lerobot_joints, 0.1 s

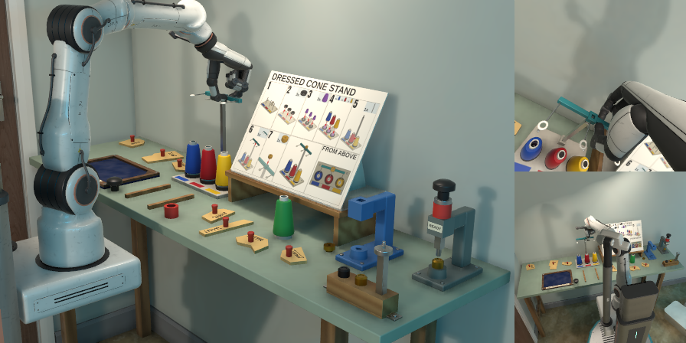R joints -19 4 93 -34 55 17, 655 163 1051, 5 0 -100, 100 -8 5, 0, tips 25 52 154, 27 79 156, 9 64 89, -14 61 79, -31 59 72. Torso joints 376. Base. Camera -618 -1506 1490, 61 74 -30, 77 -64 0
{"j1.pos": -18.6, "j2.pos": 3.5, "j3.pos": 93.4, "j4.pos": -34.2, "j5.pos": 55.3, "j6.pos": 17.4, "grip.pos": 0, "thumb_x.pos": 25.5, "thumb_y.pos": 51.7, "thumb_z.pos": 153.7, "index_x.pos": 27.2, "index_y.pos": 78.6, "index_z.pos": 156.1, "middle_x.pos": 8.9, "middle_y.pos": 63.9, "middle_z.pos": 89.2, "ring_x.pos": -14.1, "ring_y.pos": 61.3, "ring_z.pos": 79.4, "little_x.pos": -31.1, "little_y.pos": 59.2, "little_z.pos": 71.7, "t1.pos": 375.9, "forward.pos": 0.0, "left.pos": 0.0, "turn_left.pos": 0.0}

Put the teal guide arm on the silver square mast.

{"j1.pos": -18.7, "j2.pos": 3.5, "j3.pos": 94.1, "j4.pos": -34.3, "j5.pos": 54.5, "j6.pos": 18.2, "grip.pos": 0, "thumb_x.pos": 28.3, "thumb_y.pos": 64.7, "thumb_z.pos": 148.4, "index_x.pos": 29.1, "index_y.pos": 65.9, "index_z.pos": 148.6, "middle_x.pos": 8.9, "middle_y.pos": 63.3, "middle_z.pos": 89.5, "ring_x.pos": -14.3, "ring_y.pos": 61.7, "ring_z.pos": 79.1, "little_x.pos": -30.4, "little_y.pos": 58.8, "little_z.pos": 72.1, "t1.pos": 375.9, "forward.pos": 0.0, "left.pos": 0.0, "turn_left.pos": 0.0}
